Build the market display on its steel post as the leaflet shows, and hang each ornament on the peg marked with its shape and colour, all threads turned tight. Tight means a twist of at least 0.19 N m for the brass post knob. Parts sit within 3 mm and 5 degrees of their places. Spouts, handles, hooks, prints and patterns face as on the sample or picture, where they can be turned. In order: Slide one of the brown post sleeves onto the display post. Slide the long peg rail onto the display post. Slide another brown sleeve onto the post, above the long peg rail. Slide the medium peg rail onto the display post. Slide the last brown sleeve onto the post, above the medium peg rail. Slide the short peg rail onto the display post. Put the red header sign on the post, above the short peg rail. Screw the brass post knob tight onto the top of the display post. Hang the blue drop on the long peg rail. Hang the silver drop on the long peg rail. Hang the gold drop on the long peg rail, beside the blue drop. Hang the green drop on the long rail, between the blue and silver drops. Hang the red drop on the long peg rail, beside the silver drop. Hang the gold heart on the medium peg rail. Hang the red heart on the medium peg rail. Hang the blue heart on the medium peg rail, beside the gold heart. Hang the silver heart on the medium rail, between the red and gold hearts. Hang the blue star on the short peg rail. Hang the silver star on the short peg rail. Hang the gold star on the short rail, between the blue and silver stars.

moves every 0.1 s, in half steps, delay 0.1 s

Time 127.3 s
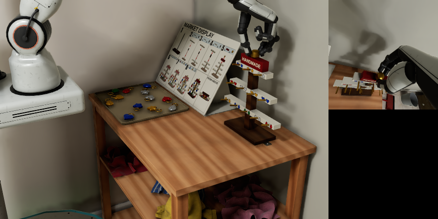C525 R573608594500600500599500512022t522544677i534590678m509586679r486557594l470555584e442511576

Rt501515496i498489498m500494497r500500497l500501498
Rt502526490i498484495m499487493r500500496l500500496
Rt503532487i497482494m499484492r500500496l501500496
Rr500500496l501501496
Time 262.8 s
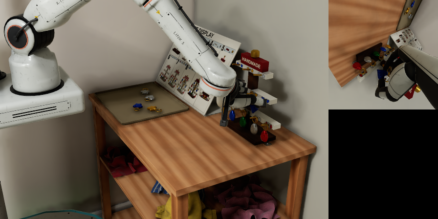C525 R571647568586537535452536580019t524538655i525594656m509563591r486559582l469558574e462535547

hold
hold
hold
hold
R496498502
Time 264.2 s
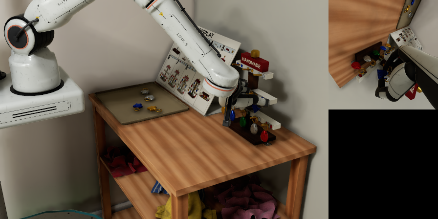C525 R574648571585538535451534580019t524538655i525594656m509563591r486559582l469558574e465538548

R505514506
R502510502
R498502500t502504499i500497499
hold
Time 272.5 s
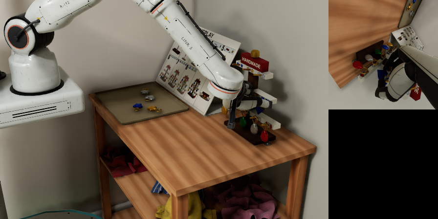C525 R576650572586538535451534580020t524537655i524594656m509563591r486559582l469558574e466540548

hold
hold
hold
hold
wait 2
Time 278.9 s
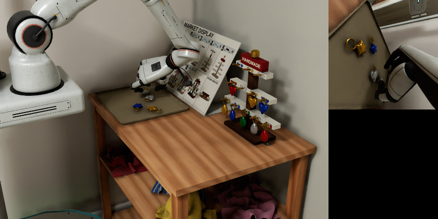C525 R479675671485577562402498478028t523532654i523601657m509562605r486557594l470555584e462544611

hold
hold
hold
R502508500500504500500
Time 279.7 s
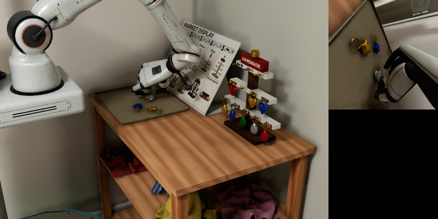C525 R480680672486577563402498481028t523532654i523601657m509562605r486557594l470555584e464548611

R498522504
hold
R498502498
hold
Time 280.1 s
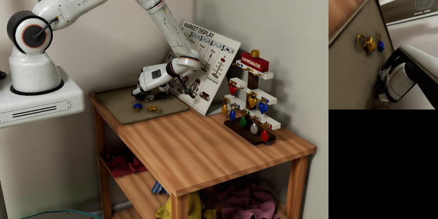C525 R480683673486577563402498481028t523532654i523601657m509562605r486557594l470555584e464550612

hold
Rt501505500i501498500
Rt501508500i501495500
hold
Ri500495500
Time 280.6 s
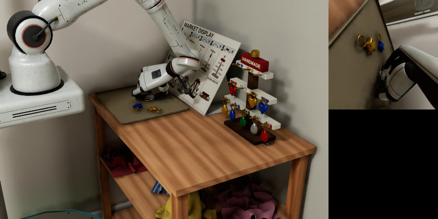C525 R480683673486577563402498481023t524536654i524599657m509562605r486557594l470555584e464550612

Ri500495500
Rt500501500i500495500
Rt500497500i500499500
Rt500500499i500498498m500500498r500500498l500500499
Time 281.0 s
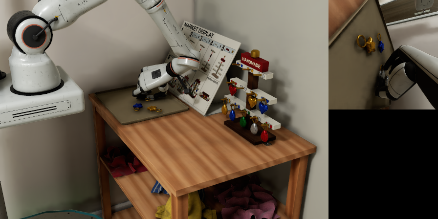C525 R480683673486577563402498481018t524539655i524594657m509562605r486557594l470555584e464550612

Rt500502499m500500495r500500496l501500496
Rt501504499i501495498r500500496
Rt500504499m500500495r500500496l501501496
Rm500500496r500500496l501501496
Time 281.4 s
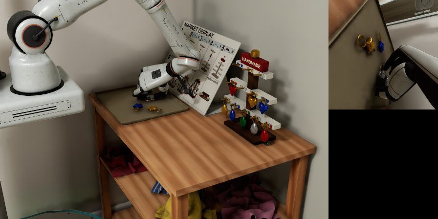C525 R480683673486577563402498481017t524539654i524592656m509562600r486557589l470556581e464550612

Ri500497500m500500496r500501496
R500498498500502500500m500500496r500501496l500501497
R500496498502506504500m500500496r500501496l500501497
R500494498501512508500i501496499m500501496
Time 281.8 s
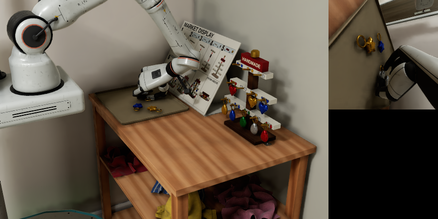C525 R480683673487577563402498482016t524539654i524592657m509562595r486558585l470557577e464550612

R500490496503522512500t501504499r499501497l500501498
R503484494505530516500
R509478489508538521500m500501499r499502499l500501499
R513474485510542525500
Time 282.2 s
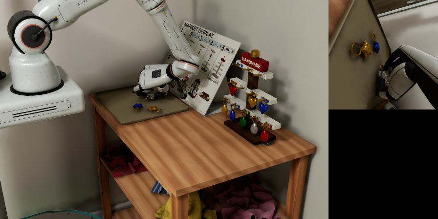C525 R481680672492573567401485505017t524539654i525592657m509563592r486559582l469558574e467549606

R520468480512542525500
R526462476514544523500
R533458471516544523500
R537456467518544522500
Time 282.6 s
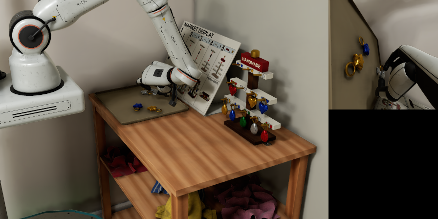C525 R487672668503567574412466534017t524539654i525592657m509563591r485560582l469559574e469546597

R541456463518544520500
R541456461519544518500
R544458456517546517500
R544460454517544517500
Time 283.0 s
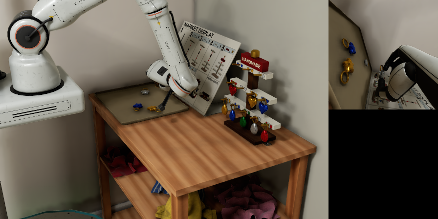C525 R498662659520559578434449556017t524539654i525592657m509563591r485560582l469559574e470543586

R546460452517544515500
R546462452515546515500
R544466452515546515500
R544468450515546515500
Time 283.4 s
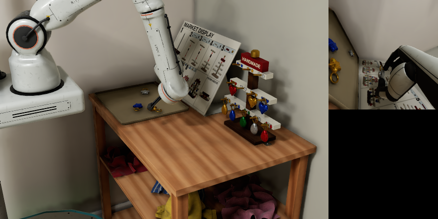C525 R509654649539555574463436567017t524539654i525592657m509563591r485560582l469559574e469539577

R542472449513546517500
R542472449513546517500
R540476449513544517500
R543478447515546517500
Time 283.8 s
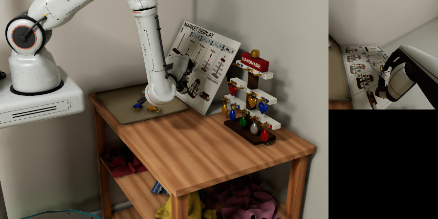C525 R520649637554555563496427568017t524539654i525592657m509563591r485560582l469559574e466535572

R543480447515546517500
R540482449515546515500
R539484447515546515500
R539488447517546515500
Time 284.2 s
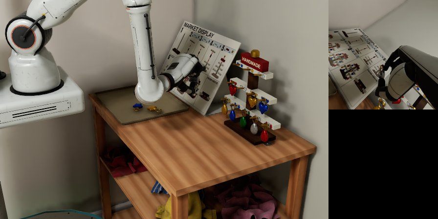C525 R530645624566558549529421555017t524539654i525592657m509563591r485560582l469559574e464531572

R539492449517546515500
R539494449519546516500
R536494451519546512500
R536498453521546510500
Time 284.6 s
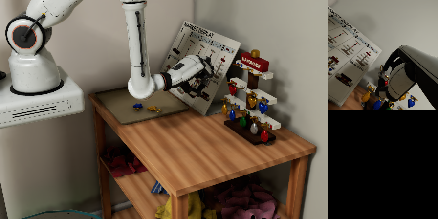C525 R539644612573560534552420529017t524539654i525592657m509563591r485560582l469559574e463530576

R534500453523548510500
R534502455523546508500
R531504461526546504500
R531508463526546500500
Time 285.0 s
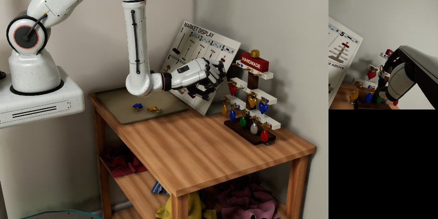C525 R546645602577560522562422499017t524539654i525592657m509563591r485560582l469559574e463530581

R529508468526546498500
R526508474527544494500
R526510480529544490500
R523512486527542488500
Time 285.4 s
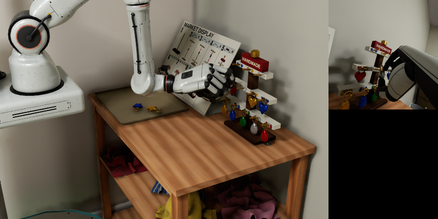C525 R553647594584555506552426458017t524539654i525592657m509563591r485560582l469559574e465537594

R520510496525536486500
R516508501521530486500
R512506505515522489500
R508502505509514493500
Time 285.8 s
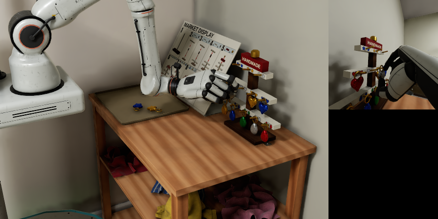C525 R557649592588547496535430438017t524539654i525592657m509563591r485560582l469559574e466543602

R504500502504508496500
hold
hold
R498498500
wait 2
